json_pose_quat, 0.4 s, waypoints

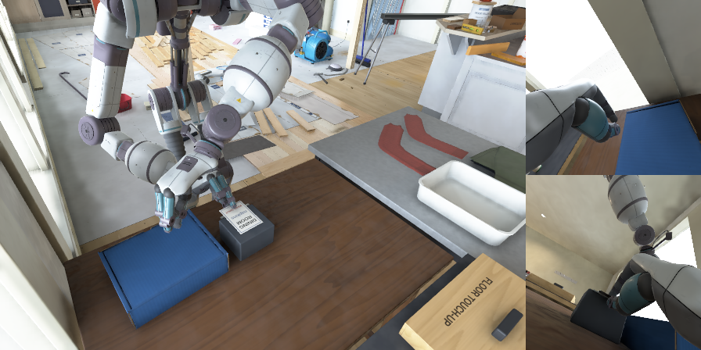R 664 -181 76, 96 6 -28, 29 0 96, 0, tips 22 50 152, 25 68 155, 9 55 79. L 757 -382 201, 16 -30 -94, -43 83 -34, 0, tips 22 -46 153, 25 -70 155, 8 -54 93. Base. Camera 1277 -516 736, -64 47 -61, 58 82 3
{"right": {"position": [0.664, -0.181, 0.076], "rotation": [0.407, 0.553, 0.580, 0.438], "gripper": 0.000, "thumb": [0.022, 0.050, 0.152], "index": [0.025, 0.068, 0.155], "middle": [0.009, 0.055, 0.079]}, "left": {"position": [0.757, -0.382, 0.201], "rotation": [0.043, -0.235, 0.957, -0.168], "gripper": 0.000, "thumb": [0.022, -0.046, 0.153], "index": [0.025, -0.070, 0.155], "middle": [0.008, -0.054, 0.093]}, "base": [0.000, 0.000, 0.000]}

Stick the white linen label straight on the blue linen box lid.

{"right": {"position": [0.662, -0.182, 0.081], "rotation": [0.407, 0.554, 0.581, 0.437], "gripper": 0.001, "thumb": [0.023, 0.059, 0.150], "index": [0.026, 0.057, 0.151], "middle": [0.009, 0.056, 0.079]}, "left": {"position": [0.758, -0.383, 0.201], "thumb": [0.022, -0.045, 0.153]}}
